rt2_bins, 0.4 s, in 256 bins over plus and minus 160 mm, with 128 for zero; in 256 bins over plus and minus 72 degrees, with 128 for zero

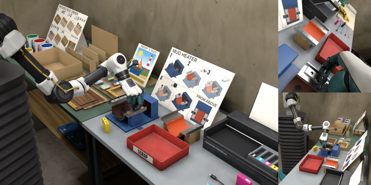R 410 -519 109, 0 0 -100, -23 -97 0, 18, tips 15 31 124, 25 64 125, 6 64 125, -10 40 60, -21 39 54. Base. Camera -768 -1303 952, 74 48 -48, 54 -84 0

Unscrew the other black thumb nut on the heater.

0 128 128 128 129 128 213 247 128 127 128 128 129 128 128 128 128 128 129 126 128 129 126 128 128 128
